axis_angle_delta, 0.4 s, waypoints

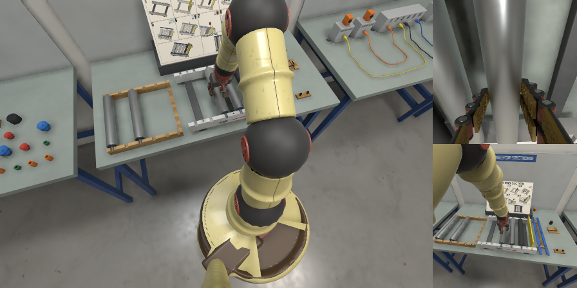R 584 -299 81, 37 -14 -92, 36 93 1, 47. Base. Camera 27 149 902, 34 -28 -90, -62 -78 0

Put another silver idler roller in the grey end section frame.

position: 0.0 0.0 0.0; rotation: 0.94 0.34 -0.09 0.1; gripper: 6.2
base: 0.0 0.0 0.0
